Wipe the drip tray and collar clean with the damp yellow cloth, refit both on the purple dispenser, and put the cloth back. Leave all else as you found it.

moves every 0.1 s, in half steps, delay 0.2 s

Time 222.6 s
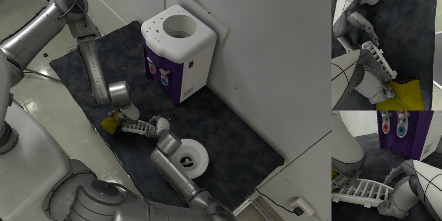C559 R482762383446582518531500595040t514521634i525579636m506576635r488571631e538704271 L451756387447584510417446516008t515472635i525449635m509446636r489449631e417635433

Rt499519496 L482462503498500494500t506456482
Rt499519496r500498499 L447466508494502479500t506456482
Rt498519496 L418476516492500464500t506457482
Rt498519496 L402486520491500461500t506457482
Rt498519496m501495499 L406494518491500462500t506457482
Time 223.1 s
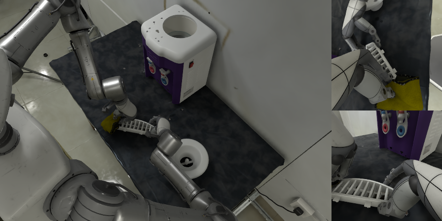C559 R483762383445582518531500595040t514521634i525579636m506576635r488571631e538704271 L445749389457590509412456518009t515472635i526448635m509445637r489449631e394636442

Rt498519496 L427498512493500471500t506457483
Rt498519496 L451498507494500481500t505458483
Rt498520496m500495498r500498500 L477500503t505458483
Rt498519496 Lt505459483
Rt498519496 Lt505459483
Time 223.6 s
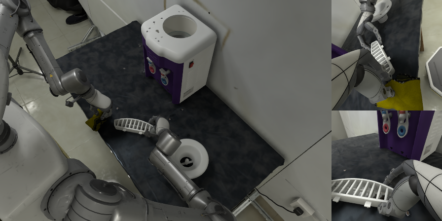C559 R482762383446582518531500595040t514521634i525579636m507576635r488571631e538704271 L427748392483599503403483519009t515470635i526446636m510444638r489449631e355646444

Rt498519496 Lt505459483
Rt498519496 Lt505459483
Rt498519496r500497499 Lt505459483
Rt498519496 L499498498499500498500t505459483
Rt498519496 Lr500493500
Rt498519496r500498499
